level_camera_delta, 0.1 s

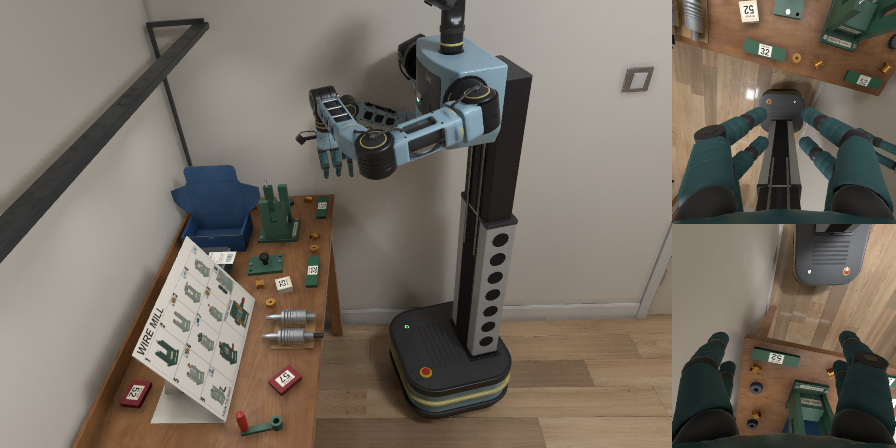R -16 907 1596, 0 100 0, 19 0 -98, 112, tips 19 -66 131, 19 66 131, -19 66 131, -19 -66 131. L -80 755 1306, 0 100 0, -19 0 98, 35, tips 19 26 131, 19 -26 131, -19 -26 131, -19 26 131. Base. Camera 1897, -5 59 80, 100 8 0

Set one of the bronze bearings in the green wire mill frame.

R500500499500500500500 L500500499500500500501t500500500i500500500m500500500r500500500 B506513474
